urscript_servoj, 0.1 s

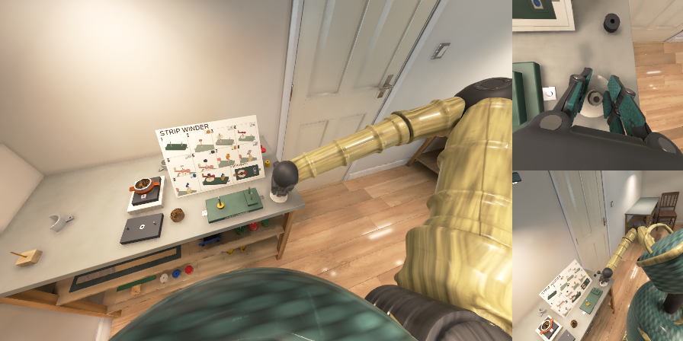R joints 115 50 47 140 55 71 111, 577 -213 38, 44 -13 -89, -26 -97 1, 30. Torso joints 585. Base. Camera 130 -17 635, 69 -14 -71, -20 -98 0
servoj([2.0153, 0.8804, 0.8273, 2.4362, 0.9587, 1.2462, 1.9290])
rq_move(187)
set_torso([0.585])
set_base([0.000, 0.000, 0.0000])

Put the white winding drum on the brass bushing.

rq_move(230)
